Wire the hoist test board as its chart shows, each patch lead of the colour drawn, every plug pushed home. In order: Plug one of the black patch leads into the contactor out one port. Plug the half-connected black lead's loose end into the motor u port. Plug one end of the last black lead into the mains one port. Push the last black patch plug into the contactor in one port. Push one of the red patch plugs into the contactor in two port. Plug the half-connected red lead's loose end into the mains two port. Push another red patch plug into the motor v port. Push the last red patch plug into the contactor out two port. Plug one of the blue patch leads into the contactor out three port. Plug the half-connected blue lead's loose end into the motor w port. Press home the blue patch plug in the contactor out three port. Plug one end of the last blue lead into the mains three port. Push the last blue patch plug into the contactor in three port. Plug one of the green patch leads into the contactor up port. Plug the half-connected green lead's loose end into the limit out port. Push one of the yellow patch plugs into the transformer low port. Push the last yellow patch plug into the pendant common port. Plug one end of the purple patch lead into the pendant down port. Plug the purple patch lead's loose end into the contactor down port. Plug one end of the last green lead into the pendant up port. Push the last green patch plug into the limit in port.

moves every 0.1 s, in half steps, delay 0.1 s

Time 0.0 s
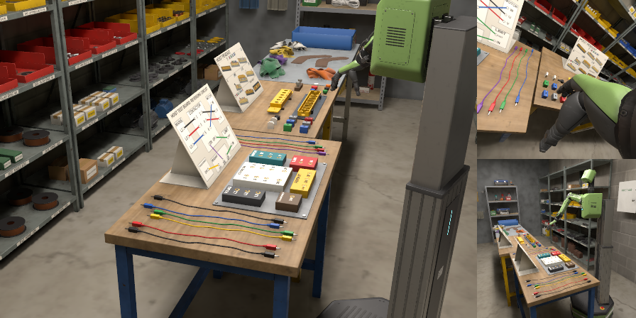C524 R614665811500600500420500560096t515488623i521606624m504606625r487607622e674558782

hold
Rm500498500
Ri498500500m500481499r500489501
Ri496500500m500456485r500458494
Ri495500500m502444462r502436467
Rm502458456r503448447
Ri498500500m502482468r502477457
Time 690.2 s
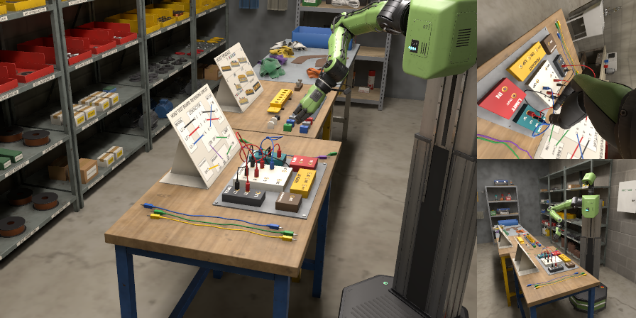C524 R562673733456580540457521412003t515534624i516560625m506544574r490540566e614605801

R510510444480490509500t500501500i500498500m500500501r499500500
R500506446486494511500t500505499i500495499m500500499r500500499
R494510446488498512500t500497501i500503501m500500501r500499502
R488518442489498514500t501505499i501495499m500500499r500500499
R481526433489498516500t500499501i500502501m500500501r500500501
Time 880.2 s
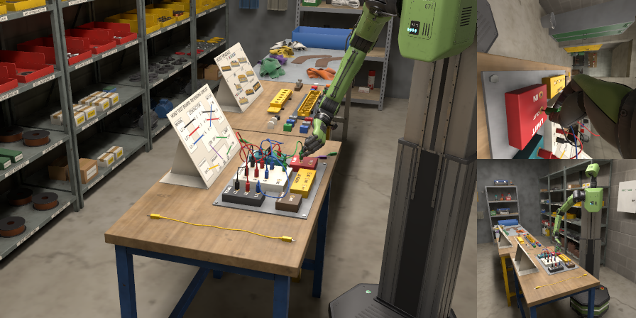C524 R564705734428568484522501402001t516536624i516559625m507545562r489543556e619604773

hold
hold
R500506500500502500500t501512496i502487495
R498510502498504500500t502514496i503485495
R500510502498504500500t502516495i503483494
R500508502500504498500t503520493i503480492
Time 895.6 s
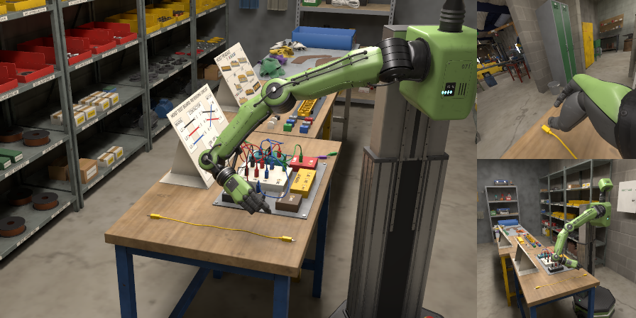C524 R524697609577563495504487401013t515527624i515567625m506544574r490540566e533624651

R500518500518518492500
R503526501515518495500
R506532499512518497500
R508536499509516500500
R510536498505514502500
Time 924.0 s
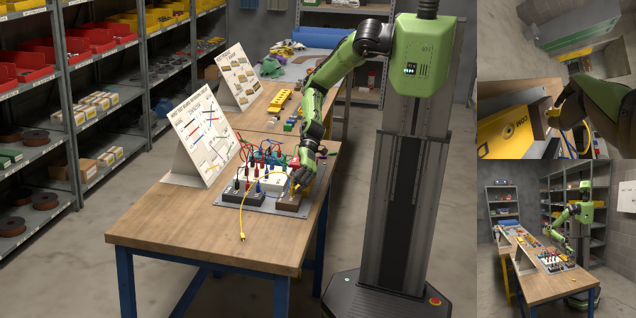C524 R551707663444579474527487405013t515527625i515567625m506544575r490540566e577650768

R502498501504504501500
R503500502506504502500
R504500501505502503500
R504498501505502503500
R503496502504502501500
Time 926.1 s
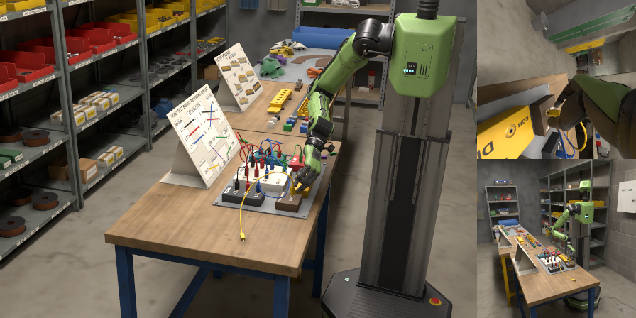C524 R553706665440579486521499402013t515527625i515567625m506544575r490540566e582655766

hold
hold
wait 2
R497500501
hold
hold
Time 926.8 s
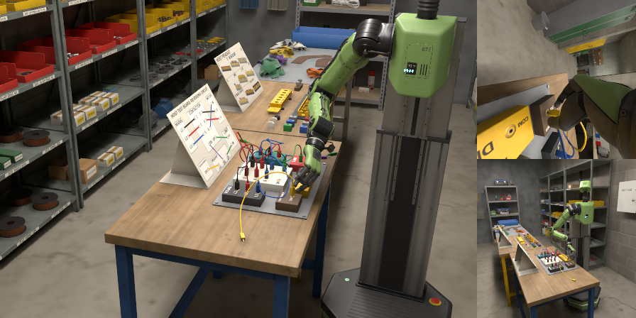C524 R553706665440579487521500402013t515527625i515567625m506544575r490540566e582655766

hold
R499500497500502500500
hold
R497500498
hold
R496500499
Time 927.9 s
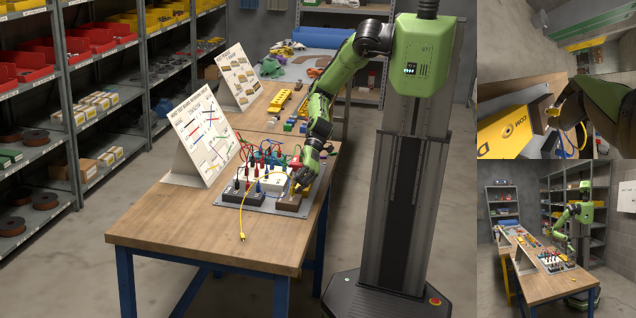C524 R551706664440579488520500402013t515527625i515567625m506544575r490540566e582656765

R497500498500502500500
R497500498
R497500498
R497500498
R497500498
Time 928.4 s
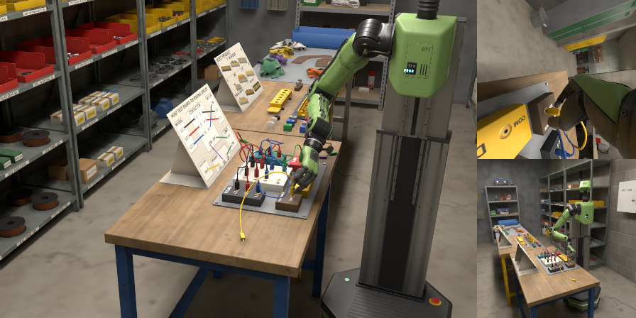C524 R550706663440579489519500402013t515527625i515567625m506544575r490540566e581656764

R497500498500502500500
hold
R498500499
R498500499
hold
R498500499
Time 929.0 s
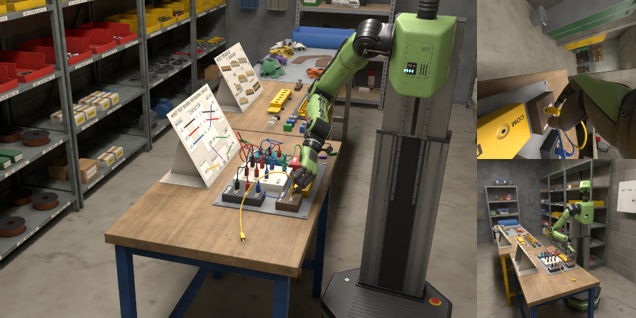C524 R549707663439579489518500402013t515527625i515567625m506544575r490540566e581657763

R498500499
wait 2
R498500499t499505500i500496500
Rt500506500
Ri501495500
Rt500505500i501495500
Rt500505500i500500499
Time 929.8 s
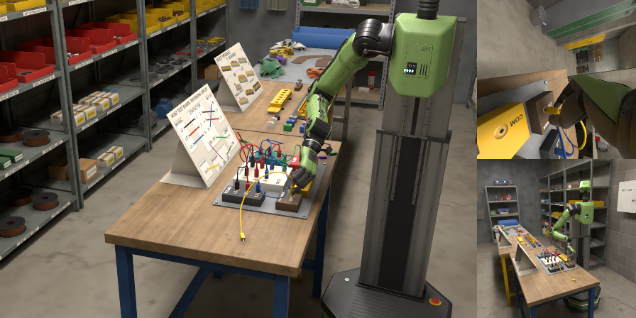C524 R549707663439579489518500402006t515533625i515563625m506544575r490540566e581657763

Rt500505500i500501500
hold
Rt500508497i501490498m500500498r500500499
Rt502516493i503481494m500500497r500500497
Rt502522491i504475491m500500497
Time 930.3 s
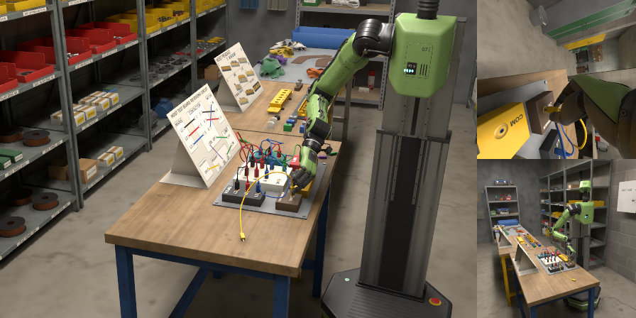C524 R549707663439579489518500402000t515538624i515562625m506544574r490540566e581657763

Rt502521491m500500497r500500497
R503498499m500500497r500500497
R506498499m500500497
R506498499m500500497r500500497
hold
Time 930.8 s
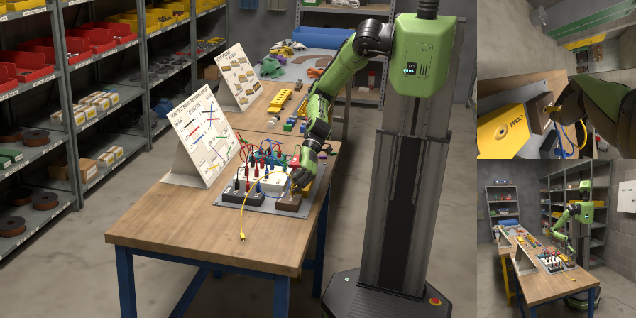C524 R550707663439579489518500402000t516539624i515561625m507544569r490540561e582657763

Rm500500497r500501497
R503498499
Rm500500497r500501498
hold
Rt502524489i505474488m500500497r500501498
R501494503497496501500t503528486i506470485m500501498
R501492506494492501500t503529486r500501499
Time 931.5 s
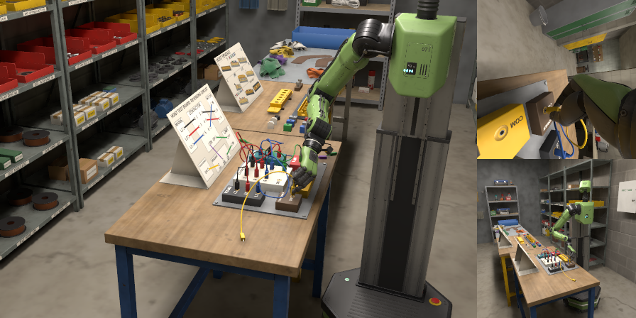C524 R550706662439579489518500402000t516539624i515561625m507544564r490542556e581656764

R502492504496492502500
R502496501i506469485
hold
R502504501
R500506500
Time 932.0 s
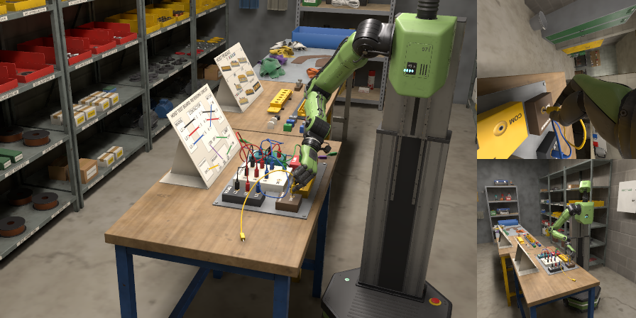C524 R550705663439578484522498402000t516539624i516561625m507545563r490543556e579654765

R499508502
R499508504
R499510504501502498500
R499512504
R498514506
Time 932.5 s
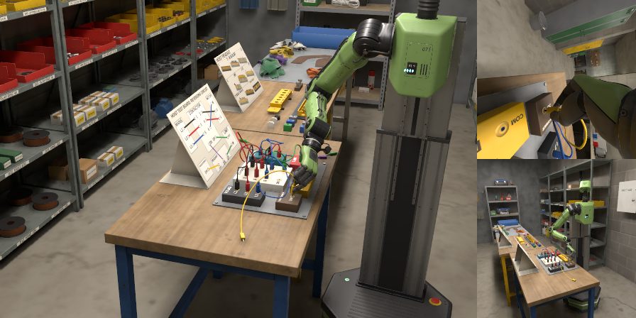C524 R550706663439578484522497402000t515539624i515561625m507545563r490543556e580655765

hold
hold
hold
R498504506503500499500
R499502509503498499500
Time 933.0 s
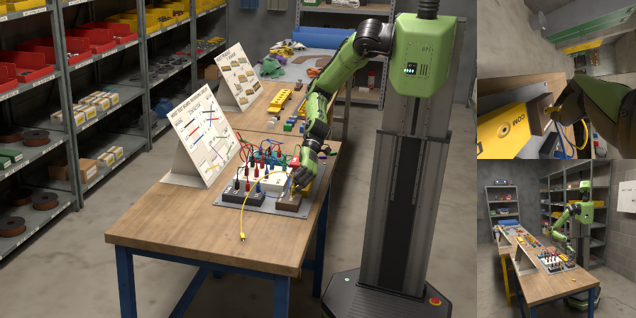C524 R550707663439578484522497402000t515539623i515561625m507545563r490543556e580655765

R499506509
R500510510
R499514512503502499500
R499516512
R498518511
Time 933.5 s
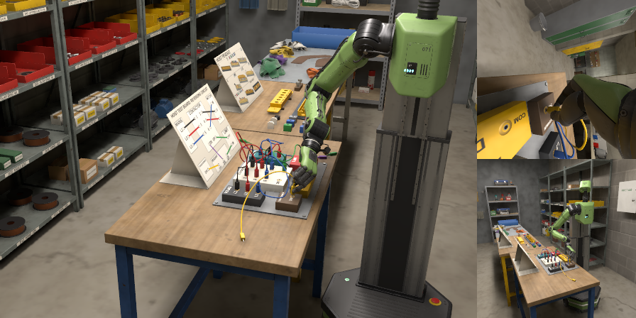C524 R550707663439578483523497403000t514540623i515562626m507545563r490543556e579654766

R496518509504504498500
hold
R497516512506502499500t507527487
hold
R497516512
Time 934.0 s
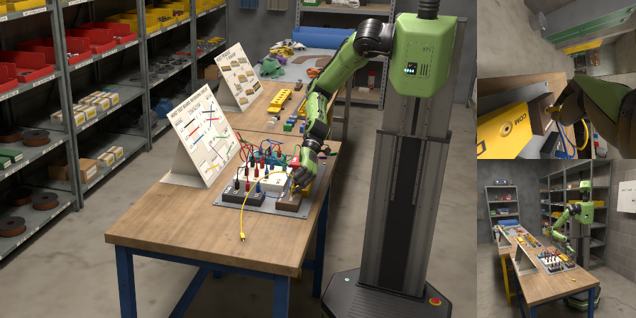C524 R550707663439578484522497403000t513540623i515562626m507545563r490543556e580655765

hold
hold
R499504509503500499500t507526488i506470486
R500496507502498501500t507525488i506471486
R498496506t506524489i506472487
hold
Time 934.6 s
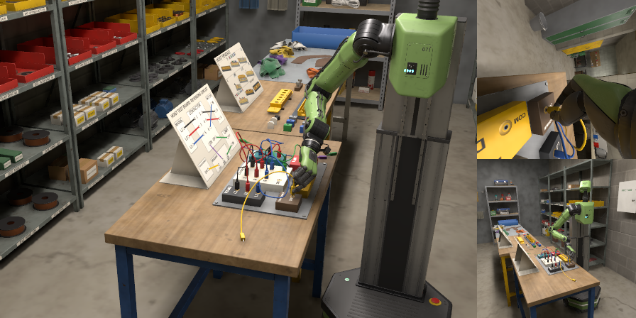C524 R549707663439578483523497403000t516540623i515561626m507545563r490543556e578653766

R502498504t502523489
R501500503
R502502504t502522490i505473488
R503504507
R504504508501500498500
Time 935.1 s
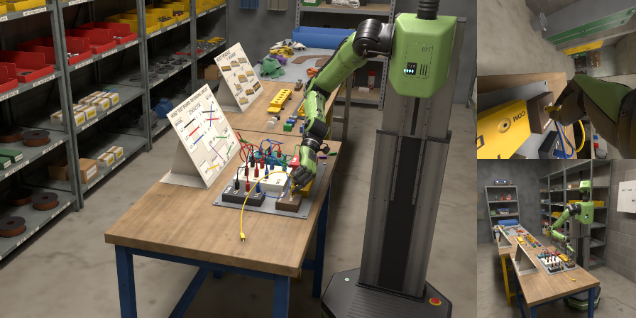C524 R549707664439578483523497403000t517540623i515562626m507545563r490543556e579653766

hold
R503506507
R501508506
hold
hold
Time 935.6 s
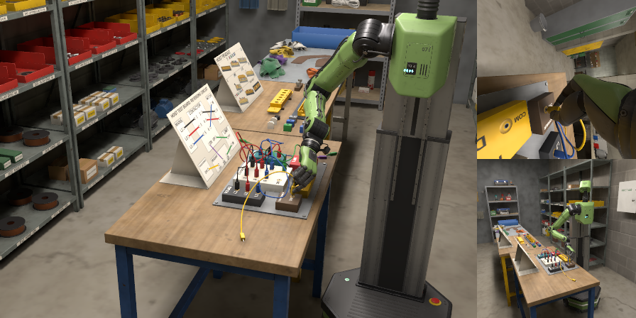C524 R550707664440578483523497403000t516540623i516562626m507545563r490543556e579653766

R499504504503502499500t504525488i506468485
R498502503t504526487i506467484
R499506504
R501510506503502499500
R500514507
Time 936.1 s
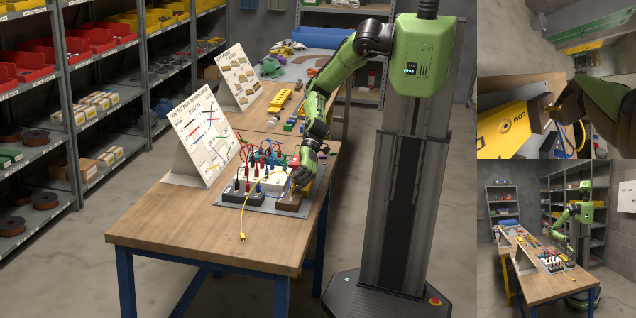C524 R550707663439578484523497403000t516540623i515562626m507545563r490543556e579654766

R500516510
R499518509
R496518507504504498500
hold
R495516511
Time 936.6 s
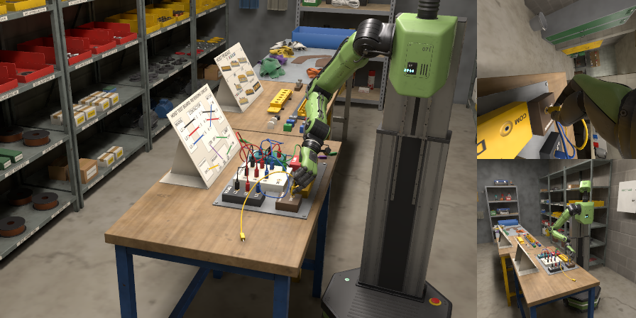C524 R550707663439578484522497402000t514541623i515562626m507545563r490543556e580655765

R497516512
hold
hold
R494508508503500499500
R492502504
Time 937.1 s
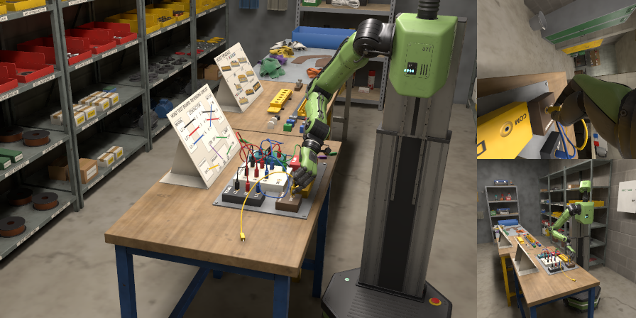C524 R550707663440578484522497402000t514541623i515562626m507545563r490543556e579654765

R492504504
R496510507
R499514509
R499516509
R494518508504502501500
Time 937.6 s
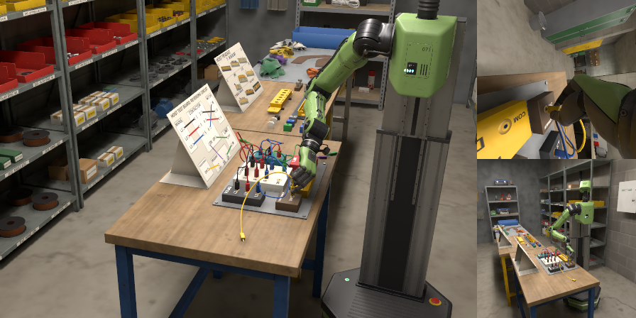C524 R549707663440578484522497403000t515541623i515562626m507545563r490543556e579654765

R493518507506504499500
hold
R496516509
hold
hold
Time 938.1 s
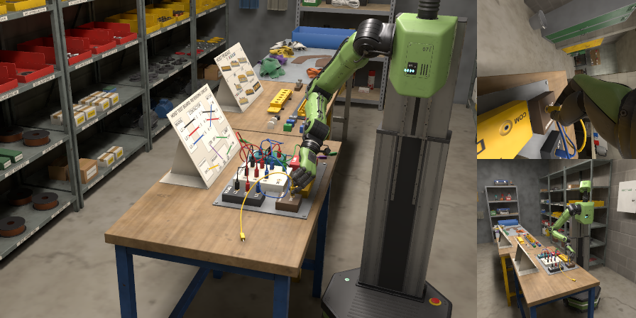C524 R549708663439578485521497402000t515541623i515562626m507545563r490543556e580655765

hold
R497508505503500499500
R499502502502500501500
R498504503
R497510505
R499512509503502499500
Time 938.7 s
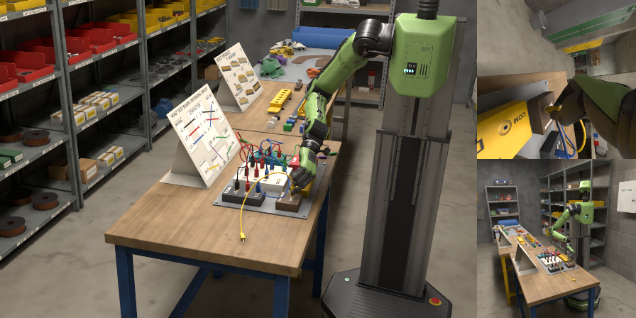C524 R549708663439578484522497402000t516540623i515562626m507545563r490543556e580655765

R500516510
R496518509t505525488
R493518507504504498500
R494518508
R496516509
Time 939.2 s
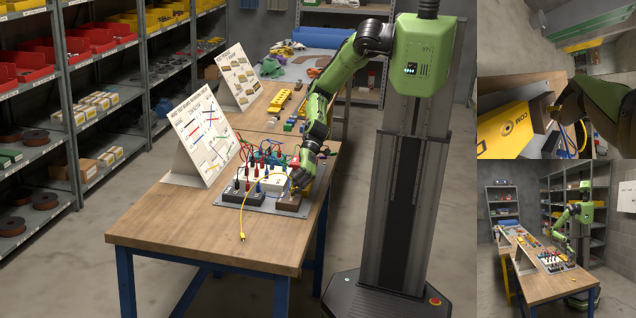C524 R549709663440578486520498402000t516541623i515562626m507545563r490543556e580655764

R496512509503500499500
hold
hold
R497506505503500499500
R497500501500500500500t503519492i505474489
R497498501t501507498i502491498
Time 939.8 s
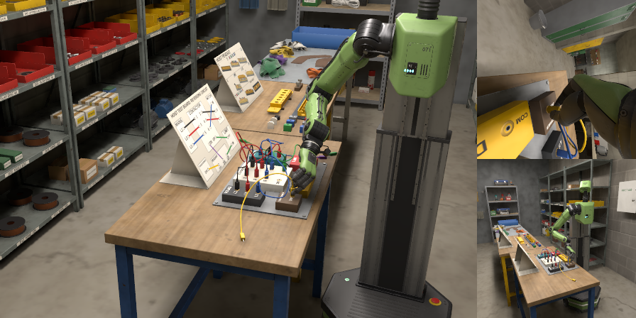C524 R549708663440578485521497402000t517540623i515562626m507545563r490543556e580655765

Rt499500500i500501500
R499500502500500500500t499498500i500502500
Rt499497500i499503500
Rt500496500i500503500
Rt500491500i500504499m500498503r500498504
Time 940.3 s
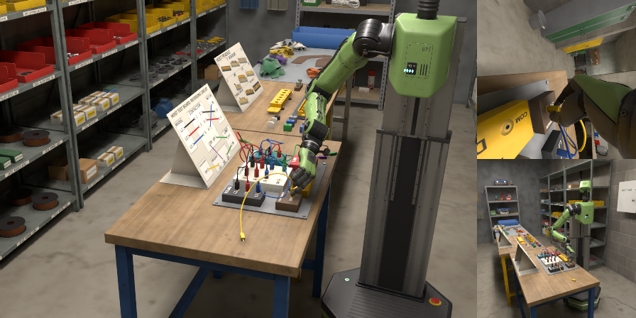C524 R549708663440578485521497402004t516537623i515566626m507545563r490543556e580655765

Rt499491501m500499504r500499505
Ri500499500m499499509r500499505
Ri500498500m499499507r500499506
Rt500498500m500500506r500499505
R504496501t500499500
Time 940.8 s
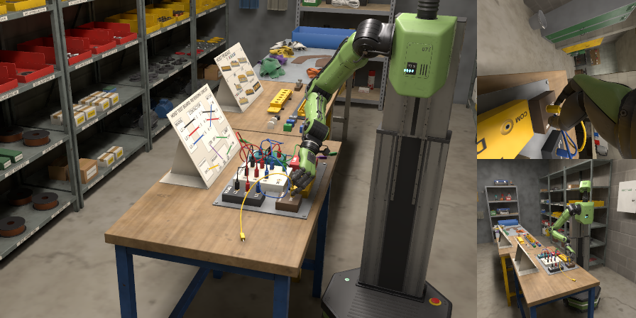C524 R549708663440578485521497402012t515528624i515567625m506543572r490540564e580655765

R509490501501500498500r500500502
R514484505m500500501
R517478504499500497500
R521474505499500497500
R524472504499500497500
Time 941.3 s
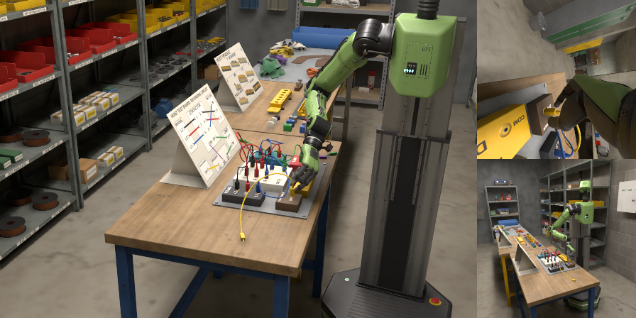C524 R552704664441580485521497402013t515527624i515567625m507543574r490540566e579653767

R527470506501500498500
R526466508502498497500
R522464507499498497500
R514462507499496494500
R506462509499494494500
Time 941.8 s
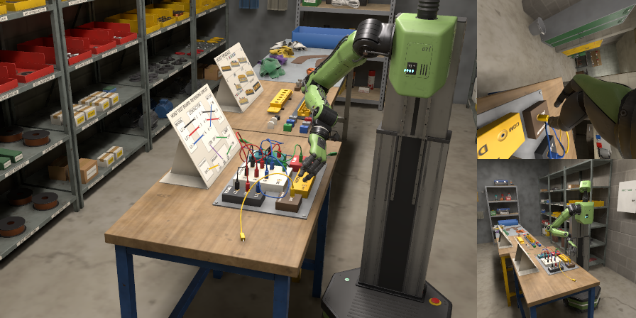C524 R558695666444581484522496403013t515527624i515567625m507543574r490540566e574647769

R500460507500492493500
R499462504501490488500
R504466498503488485500
R508472496504488483500
R513476492508488481500
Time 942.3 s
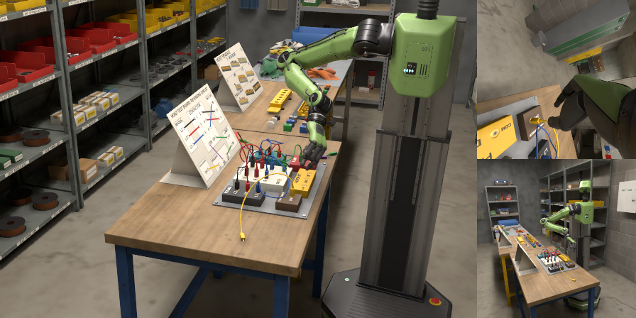C524 R559686666455587480531495405013t515527624i515567625m507543574r490540566e547621763

R514482490509492480500
R511486488510498478500
R501488484507506478500
R491490482505514479500
R480492479499522480500
